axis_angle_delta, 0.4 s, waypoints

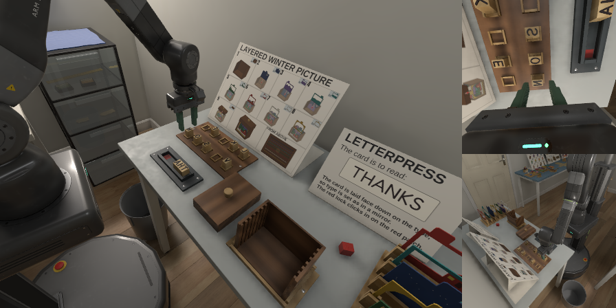R 498 95 837, 0 -1 -100, -99 -13 0, 41. Base. Camera 225 -503 1286, 46 59 -66, 82 -57 6

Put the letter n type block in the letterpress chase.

position: 0.3 0.3 0.0; rotation: 0.77 -0.64 -0.06 0.3
base: 0.0 0.0 0.0
